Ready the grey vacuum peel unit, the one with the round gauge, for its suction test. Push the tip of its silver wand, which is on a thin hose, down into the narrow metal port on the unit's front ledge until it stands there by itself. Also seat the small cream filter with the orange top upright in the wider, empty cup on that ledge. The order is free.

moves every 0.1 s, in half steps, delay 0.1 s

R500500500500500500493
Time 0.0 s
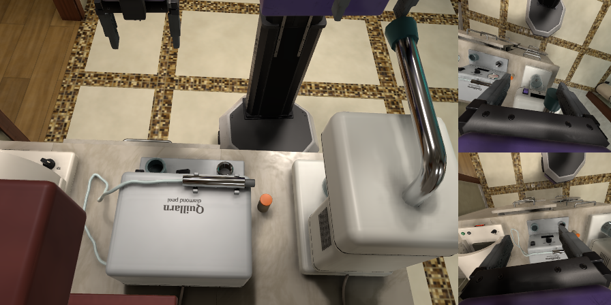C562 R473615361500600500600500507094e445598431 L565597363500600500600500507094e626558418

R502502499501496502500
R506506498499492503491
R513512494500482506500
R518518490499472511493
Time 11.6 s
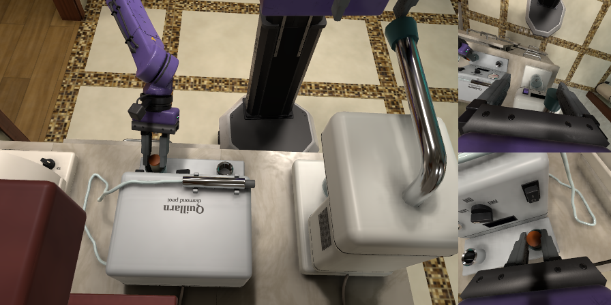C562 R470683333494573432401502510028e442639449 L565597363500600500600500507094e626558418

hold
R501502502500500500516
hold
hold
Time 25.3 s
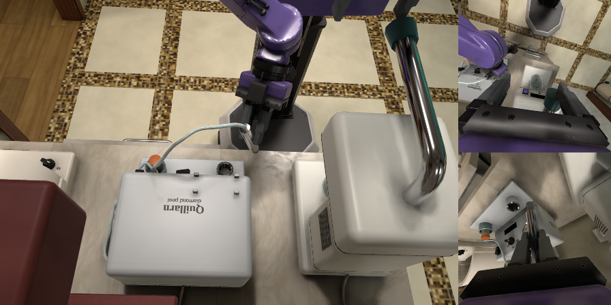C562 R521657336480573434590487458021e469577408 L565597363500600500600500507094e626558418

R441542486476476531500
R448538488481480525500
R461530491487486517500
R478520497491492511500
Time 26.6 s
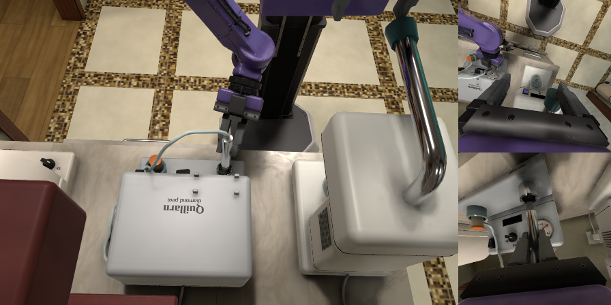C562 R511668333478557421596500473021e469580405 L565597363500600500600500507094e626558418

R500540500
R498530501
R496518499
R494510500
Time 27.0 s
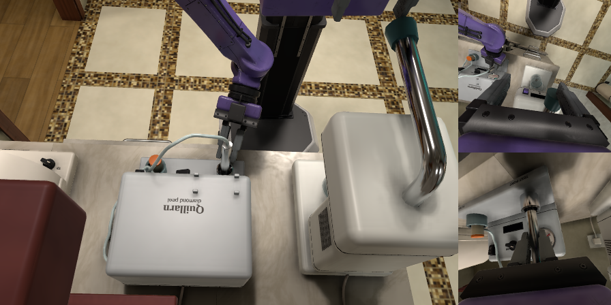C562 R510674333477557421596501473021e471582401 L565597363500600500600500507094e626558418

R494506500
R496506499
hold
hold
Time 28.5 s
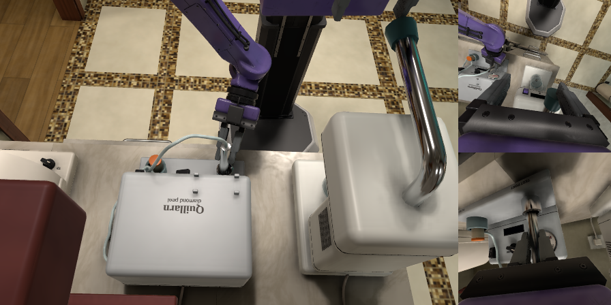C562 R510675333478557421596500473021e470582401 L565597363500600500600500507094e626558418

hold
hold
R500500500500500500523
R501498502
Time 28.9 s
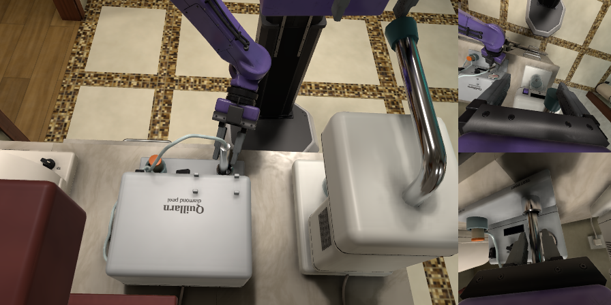C562 R510675333478557421596500473054e470583401 L565597363500600500600500507094e626558418

R499498503
R501494510
R504486520500500500511
R509470533
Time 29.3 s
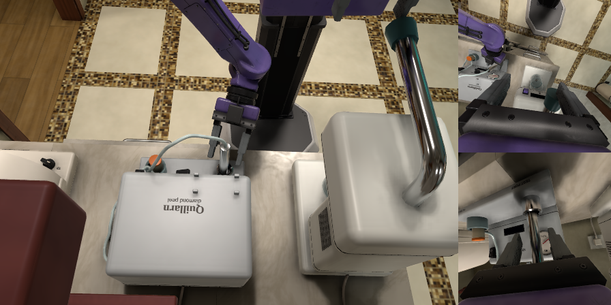C562 R510674334478557421596500473065e470582402 L565597363500600500600500507094e626558418

R512450544500500500505
R512428542
R509410533e481458569
R506410519e479466570
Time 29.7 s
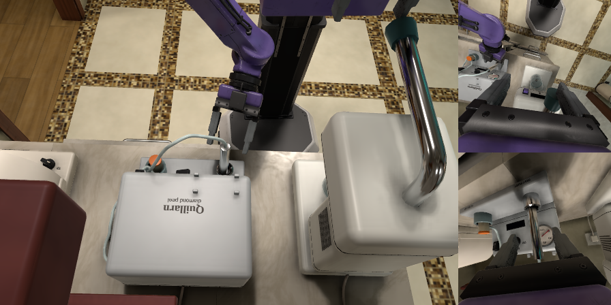C562 R512664341478557421596500473070e468576410 L565597363500600500600500507094e626558418

R502422508e481476559
R501448502e490486539
Re496492520
hold
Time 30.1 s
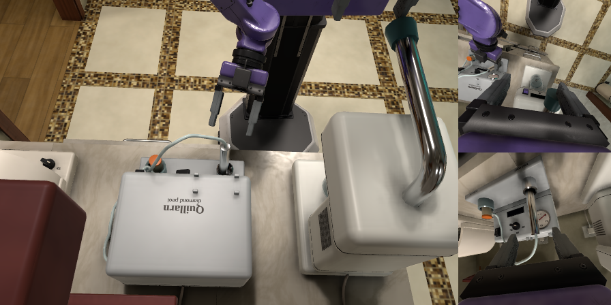C562 R512654342478557421596500473070e465573418 L565597363500600500600500507094e626558418

hold
hold
hold
hold
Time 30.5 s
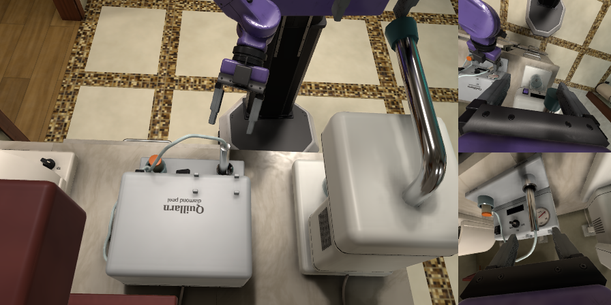C562 R512654341478557421596500473070e466572418 L565597363500600500600500507094e626558418

hold
hold
hold
hold
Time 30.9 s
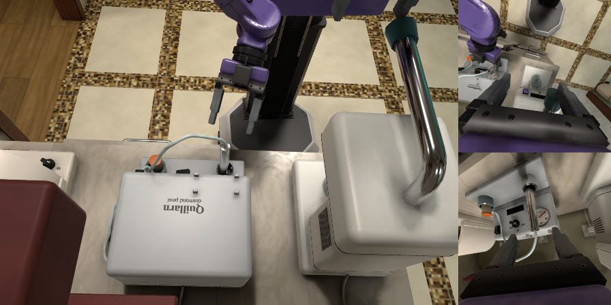C562 R512654341478557421596500473070e466572418 L565597363500600500600500507094e626558418

hold
hold
hold
hold
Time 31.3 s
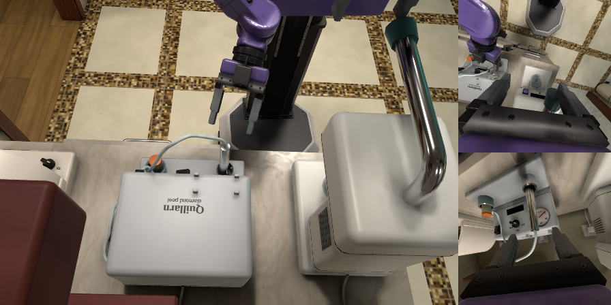C562 R512654341478557421596500473070e466572418 L565597363500600500600500507094e626558418

done
